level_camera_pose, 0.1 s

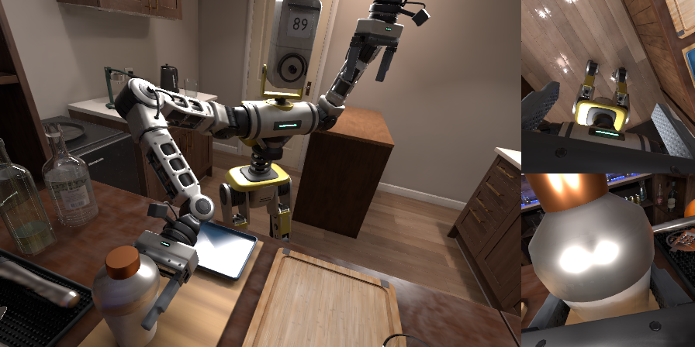R -165 393 234, -32 24 -92, -94 0 33, 77. L 280 62 685, 0 100 0, -88 0 -48, 110. Base. Camera 1465, 5 48 87, 99 -11 0
R459598308468524408406500533077 L570515421500600500412500452110 B500500500

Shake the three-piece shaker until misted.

R459599309468524408406500533067 L570516421
